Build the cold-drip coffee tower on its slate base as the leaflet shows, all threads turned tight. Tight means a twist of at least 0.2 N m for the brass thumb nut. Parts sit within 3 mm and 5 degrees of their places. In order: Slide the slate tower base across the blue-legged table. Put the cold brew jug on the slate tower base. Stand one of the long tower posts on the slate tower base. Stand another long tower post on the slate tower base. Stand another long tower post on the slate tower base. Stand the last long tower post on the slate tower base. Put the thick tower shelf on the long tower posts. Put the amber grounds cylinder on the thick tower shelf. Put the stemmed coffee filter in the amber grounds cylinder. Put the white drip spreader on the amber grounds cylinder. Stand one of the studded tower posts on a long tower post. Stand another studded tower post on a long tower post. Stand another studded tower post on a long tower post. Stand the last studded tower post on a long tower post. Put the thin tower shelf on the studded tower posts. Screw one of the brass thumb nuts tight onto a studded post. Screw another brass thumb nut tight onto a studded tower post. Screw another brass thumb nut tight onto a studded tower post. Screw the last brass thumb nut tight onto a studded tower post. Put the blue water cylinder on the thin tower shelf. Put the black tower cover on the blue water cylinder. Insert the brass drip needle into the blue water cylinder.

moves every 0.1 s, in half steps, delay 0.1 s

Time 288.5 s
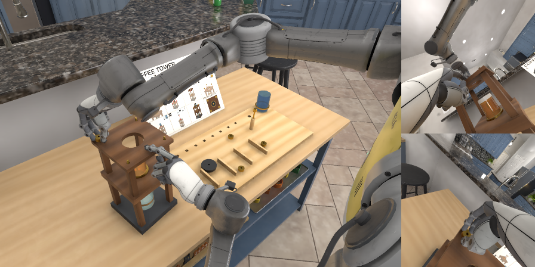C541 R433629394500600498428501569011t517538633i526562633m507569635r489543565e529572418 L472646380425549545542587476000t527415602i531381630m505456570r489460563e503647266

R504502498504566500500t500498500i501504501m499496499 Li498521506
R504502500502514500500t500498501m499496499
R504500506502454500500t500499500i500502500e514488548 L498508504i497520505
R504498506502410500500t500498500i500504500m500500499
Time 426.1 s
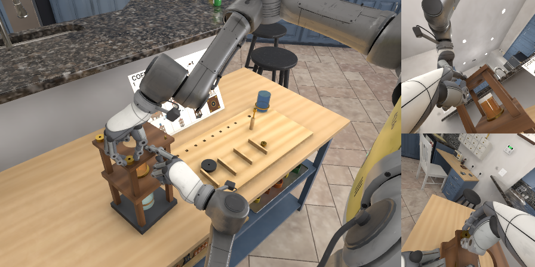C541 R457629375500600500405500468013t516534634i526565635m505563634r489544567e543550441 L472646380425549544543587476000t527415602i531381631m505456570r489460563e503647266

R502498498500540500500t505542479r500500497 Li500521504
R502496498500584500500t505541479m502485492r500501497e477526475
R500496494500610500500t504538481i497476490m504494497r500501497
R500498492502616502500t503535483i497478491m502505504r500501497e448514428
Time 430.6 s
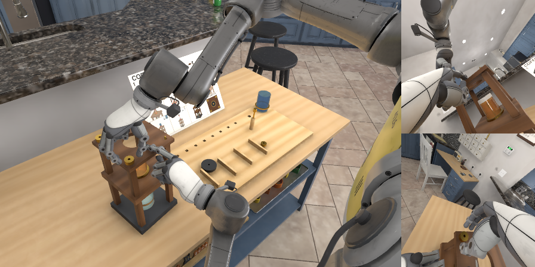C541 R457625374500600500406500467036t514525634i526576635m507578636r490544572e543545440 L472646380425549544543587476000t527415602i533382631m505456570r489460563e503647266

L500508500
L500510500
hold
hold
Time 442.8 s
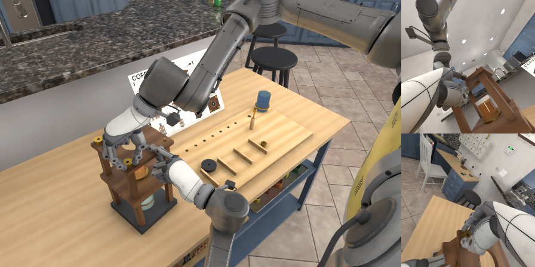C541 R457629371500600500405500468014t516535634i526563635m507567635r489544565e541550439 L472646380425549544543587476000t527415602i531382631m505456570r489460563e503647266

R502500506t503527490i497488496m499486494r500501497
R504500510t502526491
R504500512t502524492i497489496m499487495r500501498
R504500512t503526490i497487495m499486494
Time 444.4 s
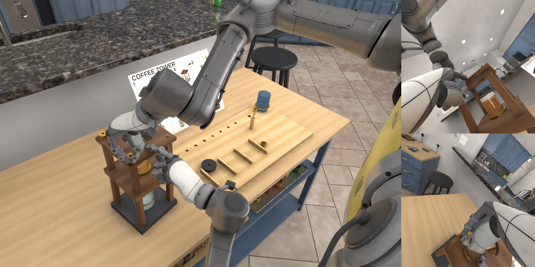C541 R457628374500600499413501549004t517541633i524552632m509570637r489546560e534555430 L472646380425549544542587475000t527415602i531382631m505456570r489460563e503647266

R506500500502614498500t500508497m498490496e449514404 Li496519504
R506502498502614498500t499496501i499498499m499503501
R506500496504590498500i499498499m500506502
R504500496504546498500t499496501m499504501
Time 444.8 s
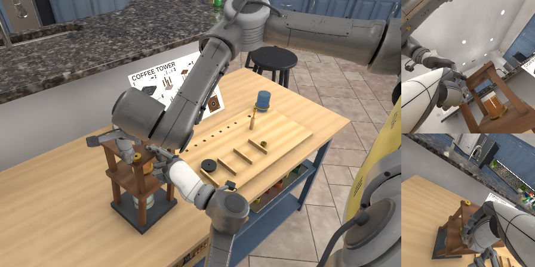C541 R457629374500600500476500597005t517540633i524554632m507571636r489546560e526559413 L472646380425548545542588476000t527415602i529382631m505456570r489460563e503647266

R502502498502488498500i500500499m499501500
R504502500500430500500t500498500i500501500m499501500e520482553
R506500502498396500500t499495500i500506501m500504500r500500501 Li499518505
R506498504498384500500t498491501i501515503m500508500r500498505e547478596
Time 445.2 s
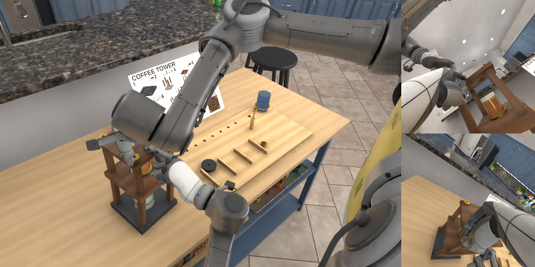C541 R457629374500600501440500580010t517538633i524555632m506572636r489546560e529557420 L471646380425549544542587476000t527415602i528382631m505456570r489460563e503647266

R504496502498382500500t498491501i501515503r500497507 Li500518505
R502496502498382500500t499492501i501512502r500497507e553486584 Li501519505
R502496502498382500500t500500501i501499501m500493500r500499507
R500496502498382500500t500502500i501497500m500489499e544476555 L502508500
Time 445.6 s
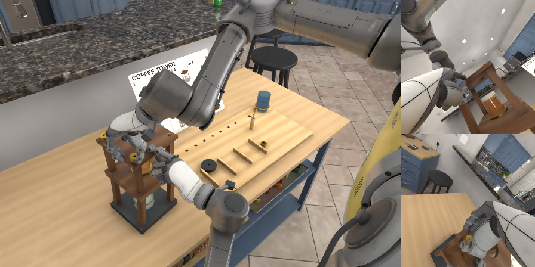C541 R457629374501600501400501509030t515527634i525570635m506576636r489543569e539553437 L472646380425549544543587476000t527415602i531381631m505456570r489460563e503647266

R500496504496406502500t500502500i500496500m500487499 L502508500
R498498506496452504500i500495500m500495500 Li498520505
R498500506m500496500
Rt501514497i499497499m500497498r500500499
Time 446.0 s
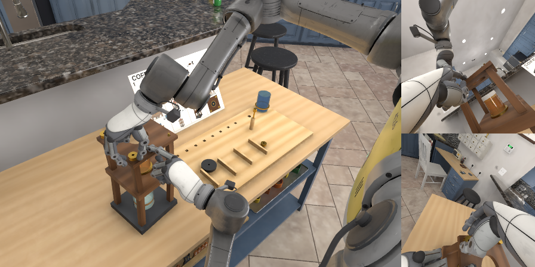C541 R457629374500600500405501468022t514526635i526564635m506565635r489543572e542550441 L472646380425549544543587476000t527415602i531381631m505456570r489460563e503647266

Rt503530491i498491496m500490495r500500497
Rt506544481i497484492m499484491r500500497
Rt505542479i498485492m499482489r500500497 Li500521505
Rt504538481i498490495m499476487r500500497
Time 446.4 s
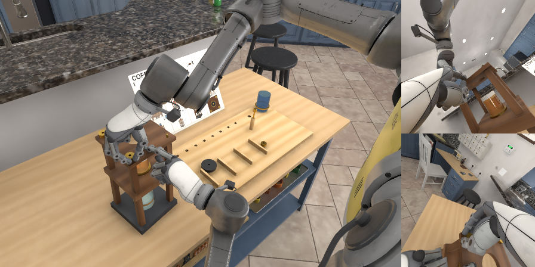C541 R457629374500600500405500468003t517539632i523550629m508566634r489543568e543550441 L471646380425549544543587476000t527415602i530381631m505456570r489460563e503647266

Rt503534483i499494498m497474487r500500497
R500496504500516500500t503533483i499493498r500500497 Li501521505
R502494506502558500500t503530484i499488496m499485493r500501497e488520490
R502492506502596500500t502524488i498489496m499489495r500501497e473522469 Li496521505
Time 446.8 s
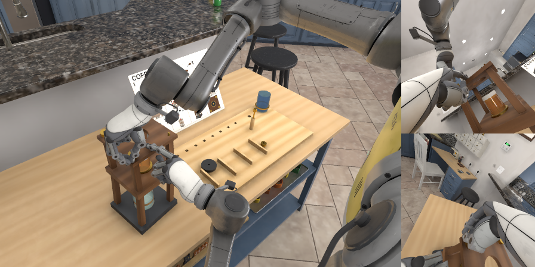C541 R457629374501600500401501486000t518547630i525556632m508554631r489544564e541552440 L472646380425549545542587476000t527415602i536381631m505456570r489460563e503647266

R504492502500612502500t501517493i498491498m498493498r500501497e460512447
R506496498502614502500t498490504i501507502m499509503r500499506e452510430
R508498498504614500500i501507502m498510503r500499506 Li495521505
R508498500504580498500m499508502r500499506 Li494521505
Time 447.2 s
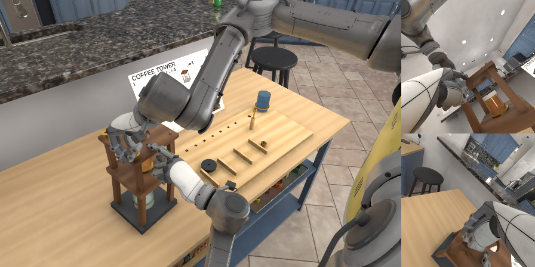C541 R457628374500600498422501563004t517542633i525561635m508564635r489543567e532556427 L472646380425548545542588476000t527415602i536382631m505456570r489460563e503647266

R508500504504534498500m498504501r500500504
R506500508502508500500m498501500
Rm498498499 Li493520505
Rm499495498 Li494520505
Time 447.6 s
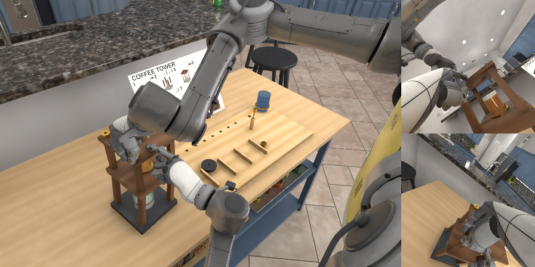C541 R457628375499600499433500574012t517538634i525563635m506570637r489543571e530557423 L472646380425548545542588476000t527415602i532382631m505456570r489460563e503647266

Rm499493498 L496508498
R504500498m499492498 L496508498
R502498500500500500500m500491497
Rm500491497
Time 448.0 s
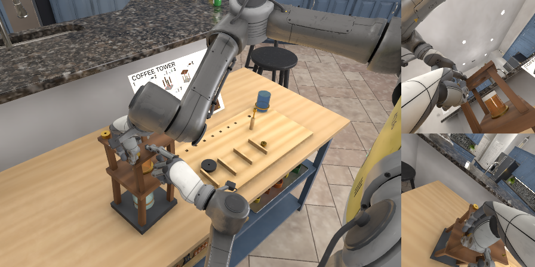C541 R457628375500600500433500575011t517538634i525563635m506568637r489543571e530557423 L472646380425548545542588476000t527415602i530382631m505456570r489460563e503647266

Rm500491497
Rm500491497
Rm500491496 Li498519505
Rt499496500i500504500m499496496
Rt499492500i500508500m499500496
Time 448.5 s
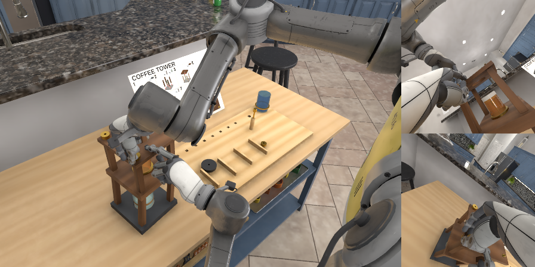C541 R457628375499600500434500575013t516536634i525565635m507566635r489543571e530557423 L472646380425548545542588476000t527415602i529382631m505456570r489460563e503647266

R504496500t498490500i500510500m499505497 Li499518504
R504494500t498490500i500510500m500508498
Rt499494500m500508499
Rm500506500
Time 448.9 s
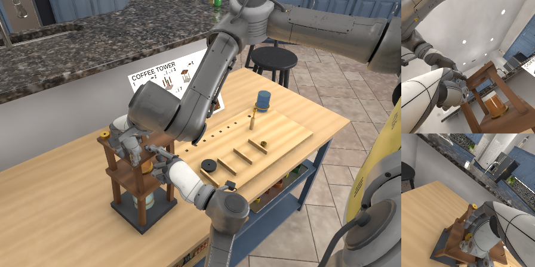C541 R457628375500600500433500575033t514526634i525576635m506574633r489543571e530556423 L472646380425548545542587476000t527415602i529382631m505456570r489460563e503647266

Rm500503502 Li500518505
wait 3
Li500518504
hold
R504490500
R504474500
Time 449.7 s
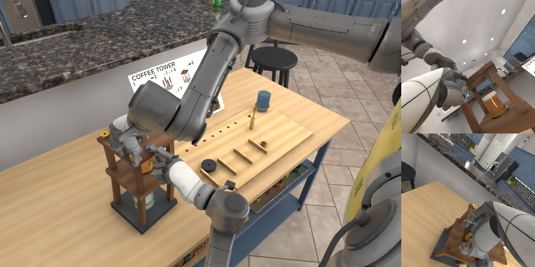C541 R457628375500600500433500574036t514525634i525577635m506577635r489543571e530556423 L472646380425549544542587476000t527415602i531382631m505456570r489460563e503647266

R504472502500492500500
R502482502500480500500 Li500517505
R502494502500470500500
R502498502500466500500
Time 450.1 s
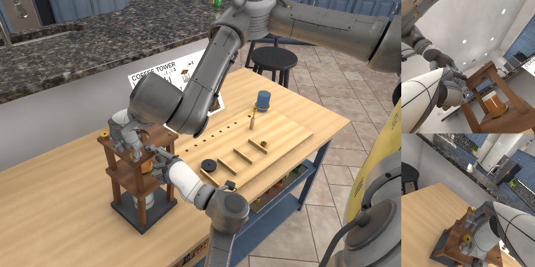C541 R457623374500600500426500568036t514525634i525577635m506577635r489543571e532554426 L472646380425549544543587476000t527415602i531382631m505456570r489460563e503647266

R504498502498464500500
R504498502498464500500e519496531
R504498502500464500500
R502498500500464500500
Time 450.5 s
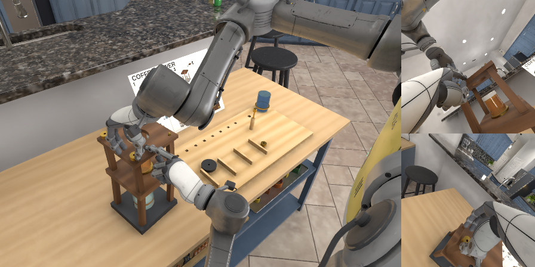C541 R458623374500600500410500543036t514525634i525577635m506577635r489543571e536553432 L472646380425549544543587476000t527415602i531381631m505456570r489460563e503647266

R502498500498464502500 Li500517504
R502498502498464502500
R504498502498464500500e517494523
R504498502498464500500
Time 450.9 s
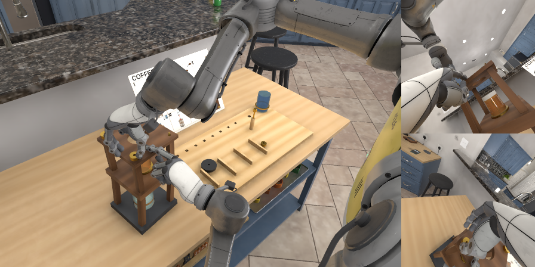C541 R457623374500600500402500521036t514525634i525577635m506577635r489543571e539552437 L472646380425549544543587476000t527415602i531382631m505456570r489460563e503647266

R502498502498466500500
R502498500500466500500
R502498502500464500500
R504500502498464500500
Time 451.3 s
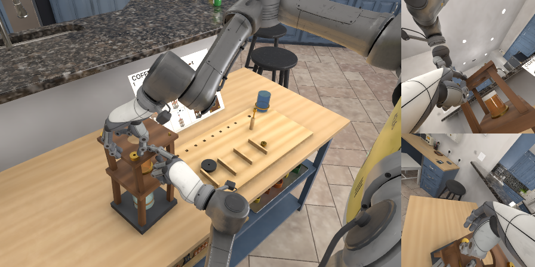C541 R458623374500600500400500495036t514525634i525577635m506577635r489543571e542551441 L472646380425549544543587476000t527415602i531382631m505456570r489460563e503648266

R504500502498468500500
R504500500500472500500e506486504
R502498500500478500500
R502498500498484500500
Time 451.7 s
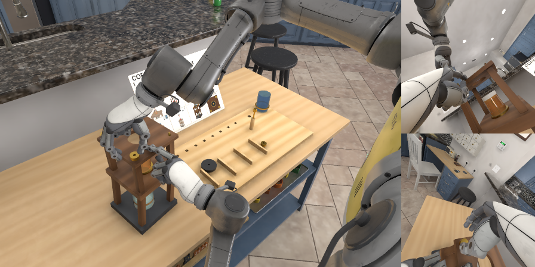C541 R458623374500600500404500472036t514525634i525577635m506577635r489543571e544549442 L472646380425549544543587476000t527415602i531381631m505456570r489460563e503648266

R502500502498492500500
R502500502
R502498500500500500500
R502498500
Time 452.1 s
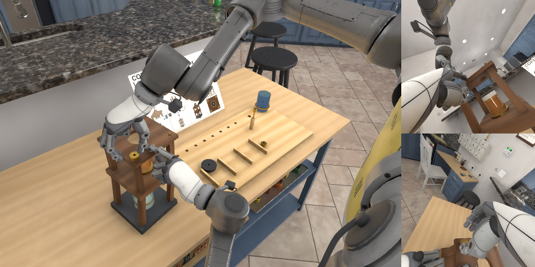C541 R458623374500600500406500467036t514525634i525577635m506577635r489543571e544549442 L472646380425549544543587476000t527415602i531382631m505456570r489460563e503648266

hold
hold
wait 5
R504500502
Li500516505
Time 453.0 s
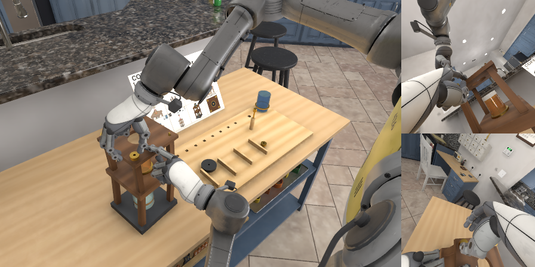C541 R458623374500600500406500467036t514525634i525577635m506577635r489543571e544549442 L472646380425549544543587476000t527415602i531382631m505456570r489460563e503648266

hold
hold
L502494502498500500500
L500490502496500498500
L500488502i500515504
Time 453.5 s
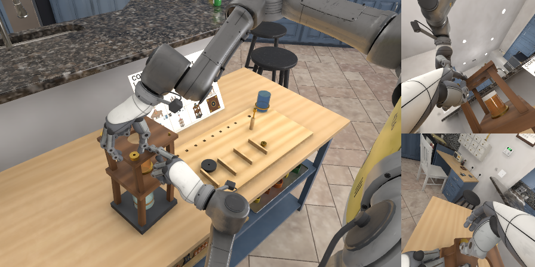C541 R458623374500600500406500467036t514525634i525577635m506577635r489543571e544549442 L472645380425548544542588477000t527415602i531385633m505456570r489460563e503648266

L502488502i499514503
L502492502i500509502
Li500505501
Li500503500
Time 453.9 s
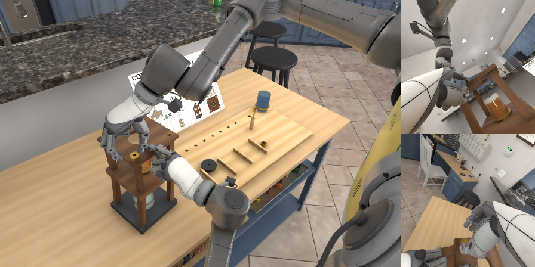C541 R458623374500600500406500467036t514525634i525577635m506577635r489543571e544549443 L471643380425550544543587476000t527415602i531391634m505456570r489460563e503648266

Li500501500
Li500501500
Li500501500
Li501499499
hold
Li500498500
Li500495499
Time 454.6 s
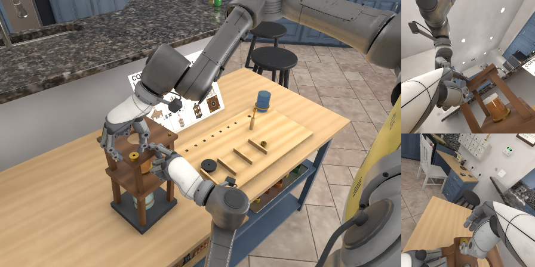C541 R458623375500600500406500467036t514525634i525577635m506577635r489543571e544549443 L471643380425550544544586475000t527415602i531389633m505456570r489460563e503648266

Li500494498
Li500495498
Li500497499
hold
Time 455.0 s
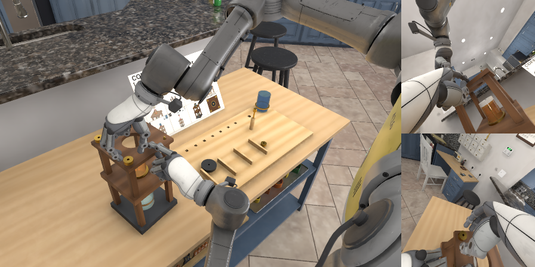C541 R458623375500600500406500467036t514525634i525577635m506577635r489543571e544549443 L471643380425550544544586475000t527415602i531382631m505456570r489460563e503648266

R502498498
hold
hold
hold
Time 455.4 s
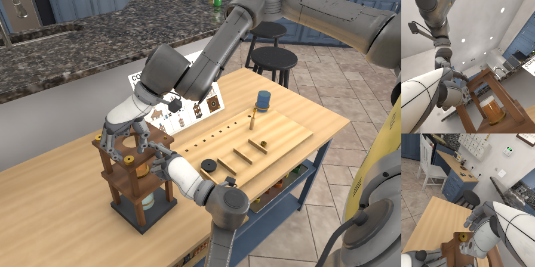C541 R458623374500600500406500467036t514525634i525577635m506577635r489543571e544549442 L471643380425550544544586475000t527415602i531381631m505456570r489460563e503648266

hold
hold
hold
hold
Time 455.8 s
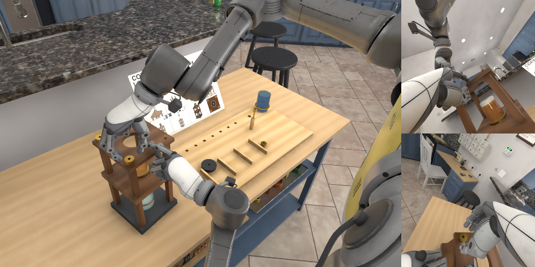C541 R458623374500600500406500467036t514525634i525577635m506577635r489543571e544549442 L471643380425550544544586475000t527415602i531381631m505456570r489460563e503648266

L504504498
L504508498
L504506498
hold
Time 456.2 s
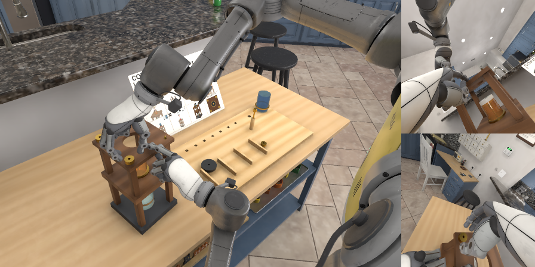C541 R458623374500600500406500467036t514525634i525577635m506577635r489543571e544549442 L472645380425550544543586475000t527415602i531381631m505456570r489460563e503648266

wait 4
L504498502
hold
hold
hold
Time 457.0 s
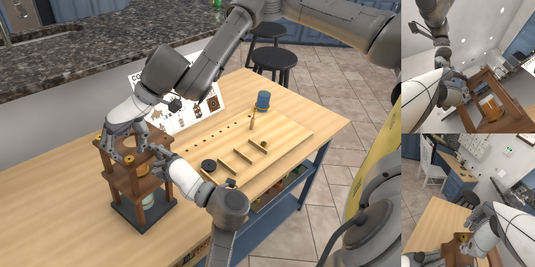C541 R458623374500600500406500467036t514525634i525577635m506577635r489543571e544549442 L472645380425550543544586475000t527415602i531381631m505456570r489460563e503648266

L502500500
L502504500
L502506500
L502506500
hold
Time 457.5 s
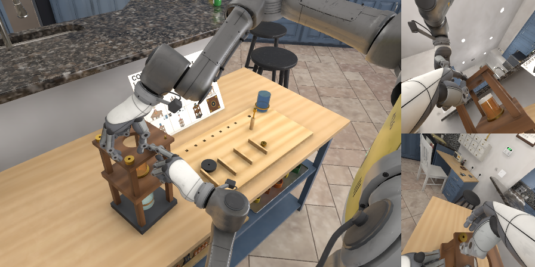C541 R458623374500600500406500467036t514525634i525577635m506577635r489543571e544549442 L472646380425550544543587475000t527415602i531380631m505456570r489460563e504648266

hold
hold
R504498500 L502502500
R504496500 L504504500i499502501
L504506500
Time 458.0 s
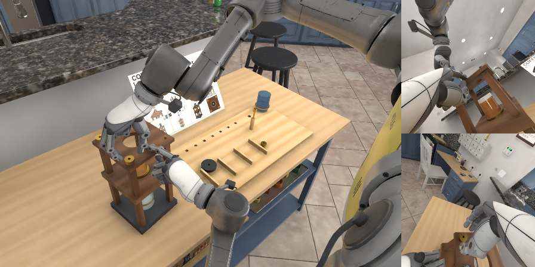C541 R458623374500600500406500467036t514525634i525577635m506577635r489543571e544549442 L472647380425550544543587475000t527415602i531379630m505456570r489460563e504648266

L502506500i500504502
Li500506502
L502506500
R498500506 Li500507503
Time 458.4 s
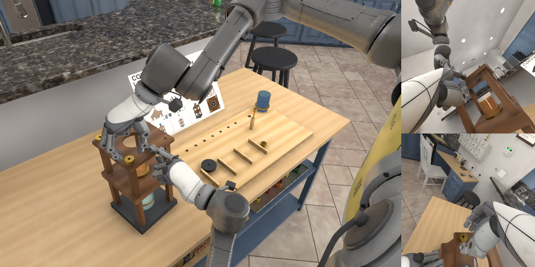C541 R458623374500600500406500467036t514525634i525577635m506577635r489543571e544549442 L472647380425550544543587475000t527415602i531376629m505456570r489460563e504648266

R494500510 L502506500i500509503
R496500508 L502506502
R500500502 L502506502i499511504
L502506500
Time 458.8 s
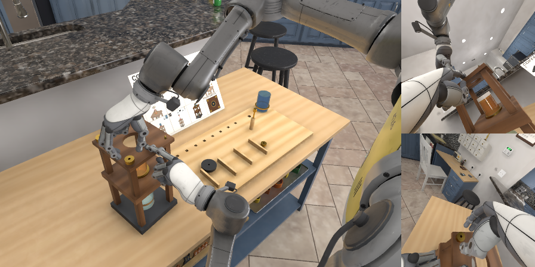C541 R457623376500600500406500467036t514525634i525577635m506577635r489543571e544549442 L472648380425549544543587476000t527415602i531375628m505456570r489460563e504648266

L502506500
L500506500i500513505
L500508500i500514505
Li500516506
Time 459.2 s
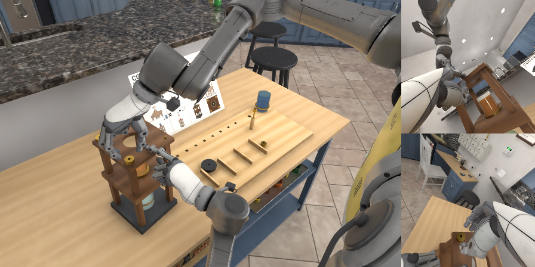C541 R457623376500600500406500467036t514525634i525577635m506577635r489543571e544549442 L472648380425549544543587476000t527415602i532374628m505456570r489460563e504648266

Li499517506
Li499518507
Li499519507
L502508502i498521507
R502500500 Li498522507
R502510496 Li498523508
R504522492 Li498524508
R504526494 Li498525508
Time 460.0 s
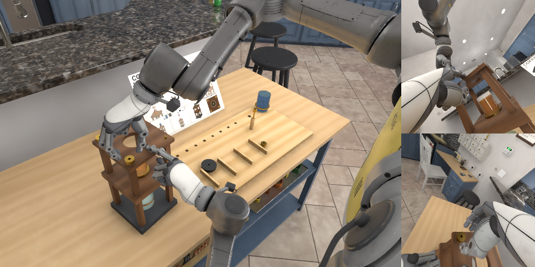C541 R457625375500600500406500467036t514525634i525577635m506577635r489543571e544551442 L472648380425549544543587476000t527415602i531374628m505456570r489460563e505648266

R502524498 Li498527508
Li498528508
R502504500 Li498529508
L500508500i498530508
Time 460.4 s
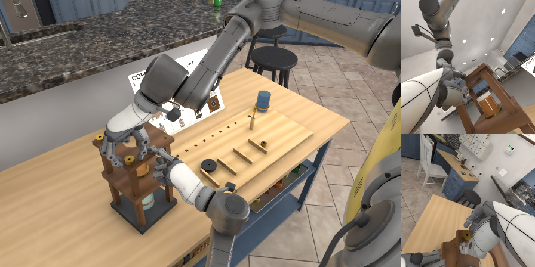C541 R457629374500600500406500467036t514525634i525577635m506577635r489543571e543554442 L472648380425548544542587477000t527415602i531375629m505456570r489460563e504648266

Rt501504500i500497500m501497500 Li498532508
Rt501507500i500493500m501494500 Li497532507
Rt502510500i500491500m500491500 L502508500i497531507
Rt502510500i500490500m500490500 Li497532507
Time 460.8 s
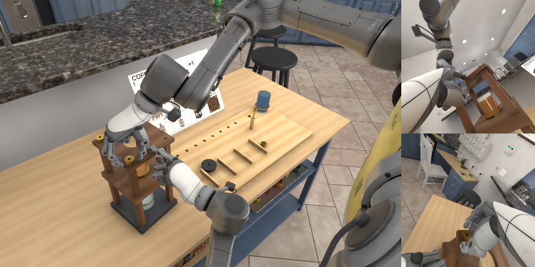C541 R457629374500600500406500467026t515530634i525572635m507573635r489543571e543554442 L472648380425548544542588477000t527415602i532378630m505456570r489460563e504648266

Rt500501500i500495500m500495500 Li497532507
Rt500501500i500499500m499500500 L502510500i497533507
Rt502518494i499492497m499493497r500500499 L502508500
Rt504535485i497484494m499485493r500500497 L500508500i497534506
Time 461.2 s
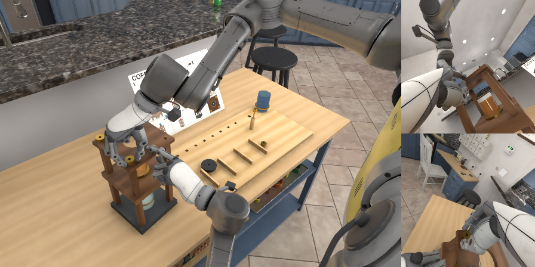C541 R457629374500600500406500467019t516532635i526567636m506568635r489543571e543554442 L472647380425548544542588477000t527415602i531379630m505456570r489460563e504648266

Rt506545476i496478490m499479489
Rt506543477r500500497 L502508500
Rt506543477i497476490r500500497
Rt505543477r500500497 L502508500
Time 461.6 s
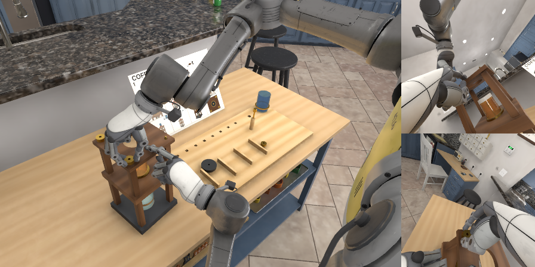C541 R457629374500600500406500467013t516536634i525566635m503565634r489543568e543554442 L472646380425548544542588477000t527415602i531382631m505456570r489460563e504648266

Rt505542478i495478491r500500497
Rt504538481i493486494m503482491r500501497
Rt503535484i494487495m503483492r500501497 L502508500
Rt503533485i497487494m503483492r500501497 Li497529505
